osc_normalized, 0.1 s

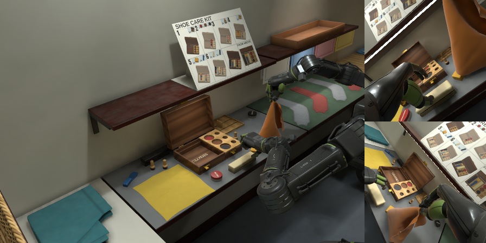R 498 32 258, 19 9 -98, 85 48 21, 0, tips 15 37 126, 23 49 125, 8 47 126, -10 43 56, -22 42 51. L 466 220 91, 49 -8 -87, -86 12 -50, 52, tips 15 -13 124, 24 -80 125, 6 -80 125, -10 -40 66, -21 -39 60. Base. Camera -309 1176 913, 69 -54 -48, -64 -77 -6

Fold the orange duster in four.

[0.001, 0.003, 0.022, 0.005, -0.006, -0.099, 1.00, 0.000, 0.000, 0.000, 0.000, 0.000, 0.000, 0.000, 0.000, 0.000, 0.000, 0.000, 0.000, 0.000, 0.000, 0.000, 0.000, 0.000, 0.000, 0.000, 0.000, 0.000, -0.09, 0.000, 0.000, 0.000, 0.000, 0.000, 0.000, 0.000, 0.000, 0.000, 0.000, 0.000, 0.000, 0.000, 0.000, 0.000, 0.000, 0.000, 0.000]
